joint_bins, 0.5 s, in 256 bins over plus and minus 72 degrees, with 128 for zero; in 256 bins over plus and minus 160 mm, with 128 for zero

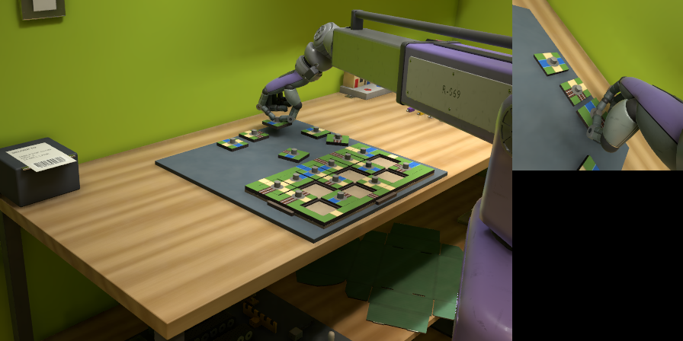R joints 56 84 300 33 -64 -63, 594 -636 34, 0 0 -100, 100 -5 0, 0, tips 18 35 104, 19 58 104, 7 34 82, -8 30 74, -17 31 66. Torso joints 664. Camera 172 699 517, 30 -87 -40, -94 -35 4

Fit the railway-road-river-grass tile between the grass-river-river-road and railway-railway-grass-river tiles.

131 128 33 102 151 183 0 128 128 128 128 128 128 128 128 127 128 128 127 128 128 128 128
